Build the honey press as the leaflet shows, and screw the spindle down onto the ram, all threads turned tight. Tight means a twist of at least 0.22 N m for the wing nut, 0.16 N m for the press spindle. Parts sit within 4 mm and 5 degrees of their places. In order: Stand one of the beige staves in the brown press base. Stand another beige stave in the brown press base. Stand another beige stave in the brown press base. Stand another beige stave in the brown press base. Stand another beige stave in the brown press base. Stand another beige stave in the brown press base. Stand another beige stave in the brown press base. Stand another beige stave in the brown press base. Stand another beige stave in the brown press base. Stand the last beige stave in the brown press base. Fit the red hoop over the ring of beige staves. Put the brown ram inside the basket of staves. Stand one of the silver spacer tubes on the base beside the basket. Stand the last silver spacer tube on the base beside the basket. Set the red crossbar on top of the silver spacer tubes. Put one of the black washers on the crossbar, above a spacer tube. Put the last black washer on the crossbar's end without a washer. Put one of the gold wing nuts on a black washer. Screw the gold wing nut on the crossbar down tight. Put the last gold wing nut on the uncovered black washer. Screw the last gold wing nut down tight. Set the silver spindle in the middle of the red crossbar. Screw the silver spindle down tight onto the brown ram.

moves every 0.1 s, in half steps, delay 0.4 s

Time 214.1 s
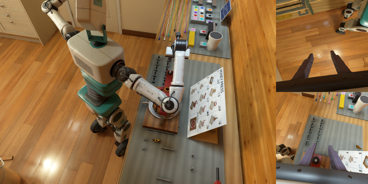C554 R559717470509587549598500483044e544703382 L412718591500600500470500405062e345684568

B500500416
B500500416
B500500416
B500500416
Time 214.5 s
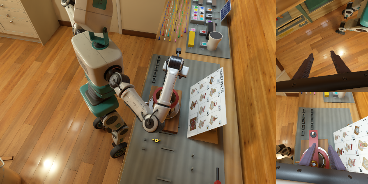C554 R558717442519587546592500462044e520703356 L441718592500600500450500414062e374684586

B500500416
B500500417
B500500418
B500500419
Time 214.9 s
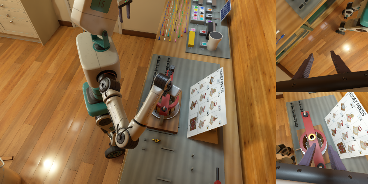C554 R547717406532587538577500436044e490703337 L478718584500600500427500432062e408684597

B500500421
B500500423
B500500425
B500500427
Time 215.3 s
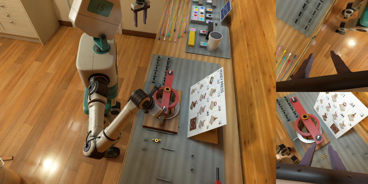C554 R528717378541587529558500419044e455703326 L508718568500600500412500453062e443684599

B500500430
B500500433
B500500436
B500500439
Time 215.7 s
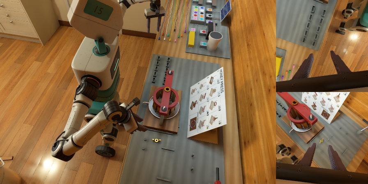C554 R506717358546587518537500407044e422703324 L531718547500600500403500475062e476684592

L500500502 B500500443
B500500447
B500500450
B500500454
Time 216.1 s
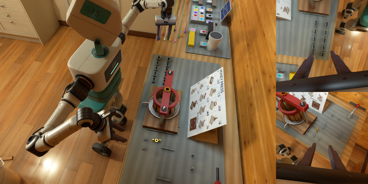C554 R483717345549587508517500402044e393703329 L546718525500600500400500496062e502684580

B500500459
R502500500 B500500464
B500500468
B500500472
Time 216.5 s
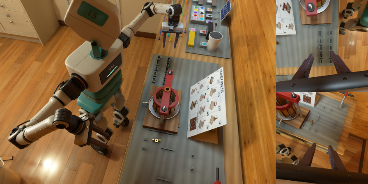C554 R465717339550587501503500400044e371703338 L554718508500600500401500510062e520684566

B500500477
L498500502 B500500482
R502500502 B500500487
B500500492
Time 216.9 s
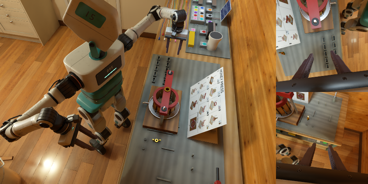C554 R449717336550587495490500400044e357703346 L558718492500600500403500523062e532684555

hold
hold
hold
hold
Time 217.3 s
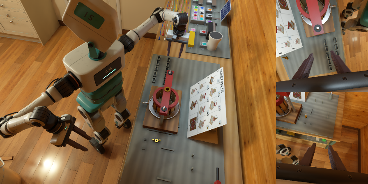C554 R443717335549587492485500401044e350703350 L560718486500600500404500528062e537685549

hold
L507496503500498500500
L515496505498494500472
L539514510492486502500
L565536516488478503500
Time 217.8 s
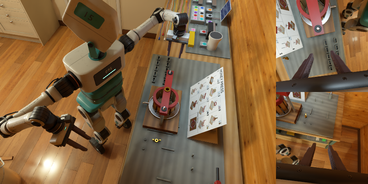C554 R443717335549587492485500401044e350703350 L560718485500600500404500528062e538685549

L582550518488472503500e508552506
L589554515488468501500e505544505
L593554512485466499500e503530503
L594552507485468497500e500518502
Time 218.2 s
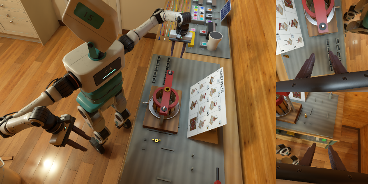C554 R442717335549587492485500401044e350703350 L564718486500600497403500523052e538687549

L595554505485468497500
L597554501485468495500
L598554498487468495500
L597552494486466493500
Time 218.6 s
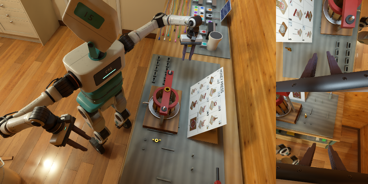C554 R443717335549587492485500401044e350703350 L586731490500599485400499496034e539695550

L598552490486466493500
L598554488486468491500e522500470
L597556486486468491500e527506463
L596558482486468491500
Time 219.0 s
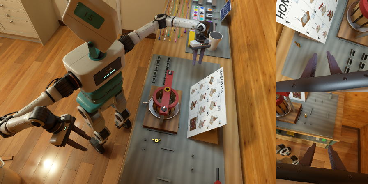C554 R443717335549587492485500401044e350703350 L607743491506597475404499472034e541695548

L594560479487468489500
L587564478489466488500
L575568477489468488500
L559570480489472488500
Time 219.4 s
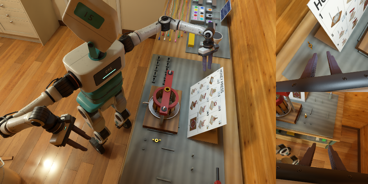C554 R443717335549587492485500401044e350703350 L628756489518593468414499449034e546695541

L536560488492480492500
L515544493495488495500
L503532493497494497500
L500524498
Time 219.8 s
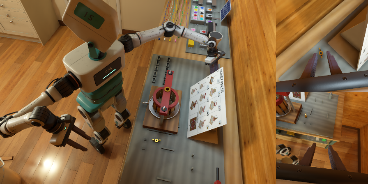C554 R443717335549587492485500401044e350703350 L646770485532589467428500430034e552698530

L502512500
hold
L500500498
hold
